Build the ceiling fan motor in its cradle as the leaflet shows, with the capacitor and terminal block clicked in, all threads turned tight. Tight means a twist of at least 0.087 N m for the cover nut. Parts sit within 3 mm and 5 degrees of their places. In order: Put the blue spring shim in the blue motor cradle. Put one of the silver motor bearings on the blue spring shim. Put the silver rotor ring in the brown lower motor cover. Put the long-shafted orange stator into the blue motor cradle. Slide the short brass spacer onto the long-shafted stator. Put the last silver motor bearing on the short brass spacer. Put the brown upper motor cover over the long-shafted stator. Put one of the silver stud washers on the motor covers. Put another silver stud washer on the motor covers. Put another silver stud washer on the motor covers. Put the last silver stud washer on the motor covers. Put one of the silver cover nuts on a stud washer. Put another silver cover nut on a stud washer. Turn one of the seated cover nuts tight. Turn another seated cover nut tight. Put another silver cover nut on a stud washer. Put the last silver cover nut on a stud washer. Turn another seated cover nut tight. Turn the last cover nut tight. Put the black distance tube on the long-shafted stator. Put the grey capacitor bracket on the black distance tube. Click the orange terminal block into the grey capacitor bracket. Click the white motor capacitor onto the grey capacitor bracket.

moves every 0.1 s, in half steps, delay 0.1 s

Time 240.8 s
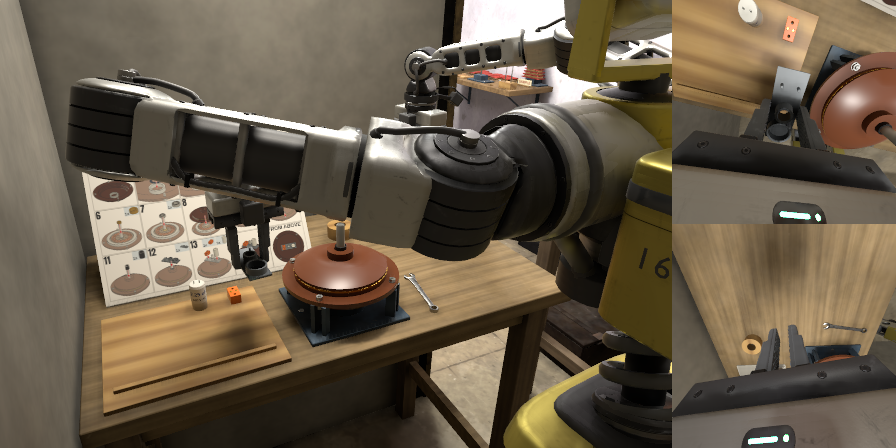C524 R540587513500600500556500417014e600520475 L464599434500600500581500558037e450525367

L569466534501418498500
L567468534501418498500e522470549
L567470534500420500500
L567472534498420499500
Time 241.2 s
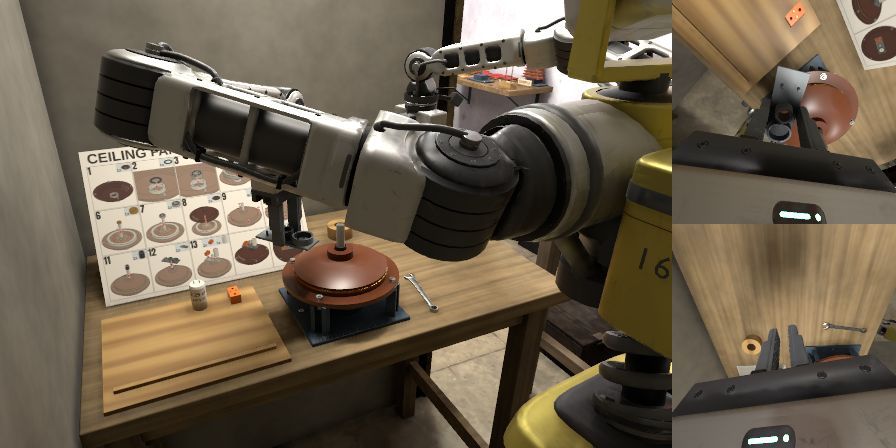C524 R540588513500600500556500417014e600520475 L477592441500600501541499591037e453520375

L569478534501418498500
L565486533501420498500
L556492528500432500500
L543496522500448500500
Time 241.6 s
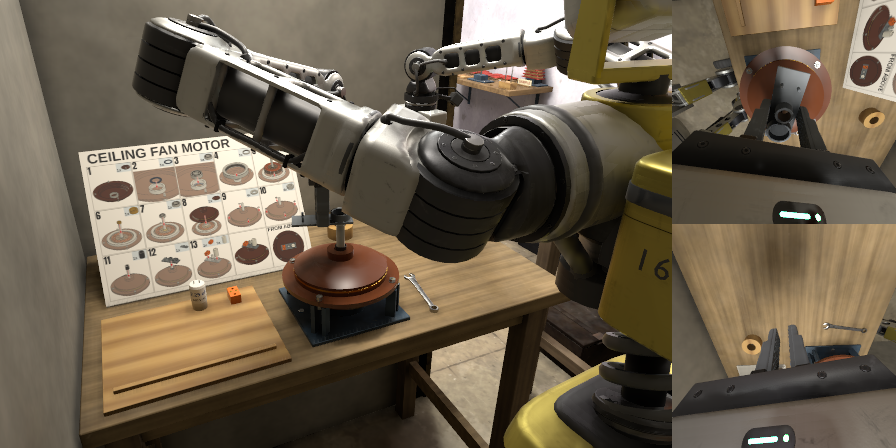C524 R540587513500600500556500417014e600520475 L492587448500600500483500599037e459516386

L524498512500470500500
hold
hold
hold
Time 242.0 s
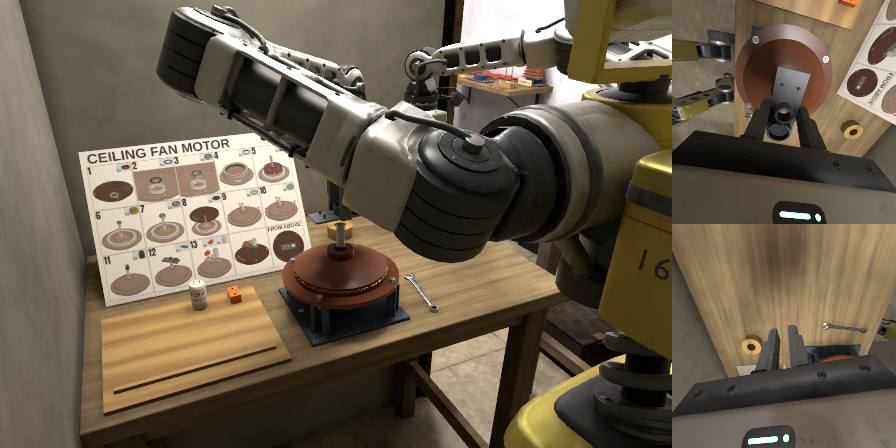C524 R540587513500600500556500417014e600520475 L498587451500600500459500591037e462514391

hold
hold
hold
L500514500
L502528501501500498500
